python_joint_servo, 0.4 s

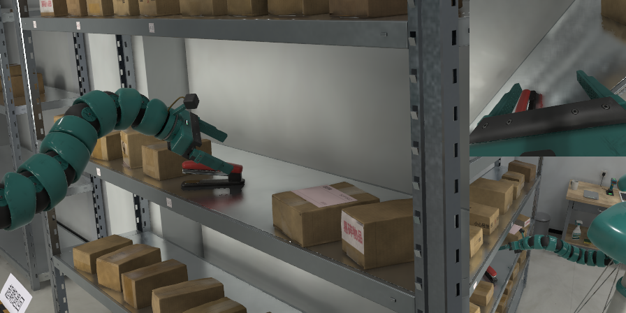R joints -98 16 29 18 7 -27 63, 520 458 109, 70 47 -54, 29 -88 -38, 110. Torso joints 583. Camera 935 -1113 469, -24 95 -22, 97 22 -8
arm.servo_j([-1.714, 0.275, 0.498, 0.311, 0.119, -0.466, 1.101])
arm.gripper.move(0.110)
torso.move(0.583)

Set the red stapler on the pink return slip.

arm.servo_j([-1.869, 0.354, 0.423, 0.204, -0.194, -0.394, 0.834])
